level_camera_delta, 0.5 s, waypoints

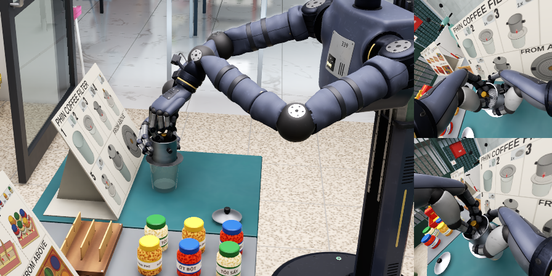R -98 811 1654, 37 48 -80, -91 0 -41, 60, tips 15 10 124, 23 85 126, 7 84 125, -10 43 56, -22 42 51. L -96 771 1650, 0 100 -1, 84 0 54, 13, tips 15 -33 125, 24 -61 125, 7 -60 126, -10 -41 66, -21 -39 59. Base. Camera 929, 1 43 90, 100 -2 0

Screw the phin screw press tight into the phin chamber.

R500500500500500500485t503535493i499482498m499480496r500500500l501499501 L500501500498441500487t501490497i499506499m499507498r500500499l500500499 B500500500
